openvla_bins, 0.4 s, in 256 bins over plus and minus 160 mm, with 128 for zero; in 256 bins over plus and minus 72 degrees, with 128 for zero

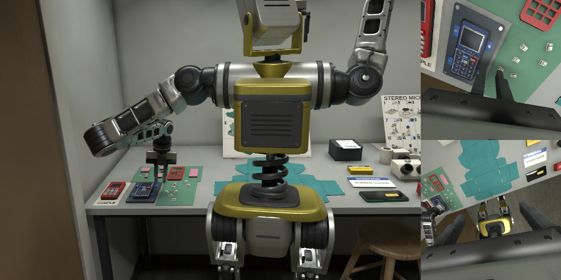R 258 -341 1131, 3 95 31, 98 3 -17, 110. L -191 151 1278, -9 94 31, 99 5 16, 20. Base. Camera 589, -3 -95 -31

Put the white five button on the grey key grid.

128 128 128 128 128 128 255 167 139 126 128 113 112 46 128 128 128
